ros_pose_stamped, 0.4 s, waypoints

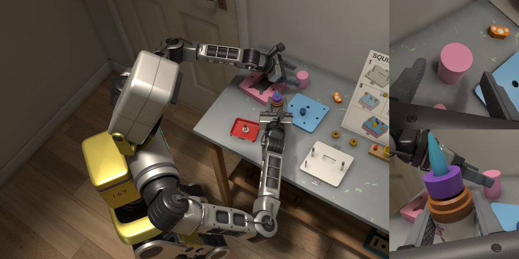R 541 116 107, 50 86 -10, 87 -50 1, 43. L 668 222 67, 74 -23 -63, -30 -95 0, 71. Base. Camera 100 -748 1409, 8 56 -82, 92 -35 -15
right_pose: {position: {x: 0.5412, y: 0.1162, z: 0.1068}, orientation: {x: -0.641, y: -0.372, z: -0.582, w: 0.334}}
right_gripper: {position: 0.0431}
left_pose: {position: {x: 0.6680, y: 0.2216, z: 0.0672}, orientation: {x: 0.892, y: -0.136, z: 0.425, w: 0.066}}
left_gripper: {position: 0.0712}
base: {forward: 0.0000, left: 0.0000, turn_left: 0.000}

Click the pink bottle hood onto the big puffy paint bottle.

right_pose: {position: {x: 0.5412, y: 0.1162, z: 0.1068}, orientation: {x: -0.642, y: -0.372, z: -0.582, w: 0.334}}
right_gripper: {position: 0.0317}
left_pose: {position: {x: 0.7070, y: 0.2083, z: 0.0333}, orientation: {x: 0.892, y: -0.135, z: 0.425, w: 0.065}}
left_gripper: {position: 0.0619}
base: {forward: -0.0001, left: -0.0001, turn_left: 0.000}
